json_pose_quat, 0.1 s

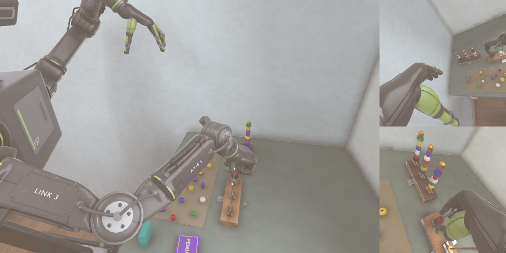R 660 -109 70, -3 17 -98, 99 17 -1, 11, tips 15 28 125, 15 66 126, 7 44 73, -10 41 65, -22 40 59. L 425 142 438, 0 0 -100, -100 0 0, 96, tips 15 12 123, 21 -106 124, 4 -106 125, -13 -107 122, -28 -104 102. Base. Camera 393 -632 544, 19 86 -47, 97 -24 -4
{"right": {"position": [0.660, -0.109, 0.070], "rotation": [0.068, -0.643, -0.761, -0.054], "gripper": 0.011, "thumb": [0.015, 0.028, 0.125], "index": [0.015, 0.066, 0.126], "middle": [0.007, 0.044, 0.073], "ring": [-0.010, 0.041, 0.065], "little": [-0.022, 0.040, 0.059]}, "left": {"position": [0.425, 0.142, 0.438], "rotation": [0.001, 0.708, -0.707, 0.000], "gripper": 0.096, "thumb": [0.015, 0.012, 0.123], "index": [0.021, -0.106, 0.124], "middle": [0.004, -0.106, 0.125], "ring": [-0.013, -0.107, 0.122], "little": [-0.028, -0.104, 0.102]}, "base": [0.000, 0.000, 0.000]}

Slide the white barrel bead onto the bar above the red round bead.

{"right": {"position": [0.659, -0.109, 0.071], "index": [0.015, 0.065, 0.126], "middle": [0.007, 0.044, 0.074], "ring": [-0.010, 0.040, 0.066], "little": [-0.021, 0.040, 0.059]}}
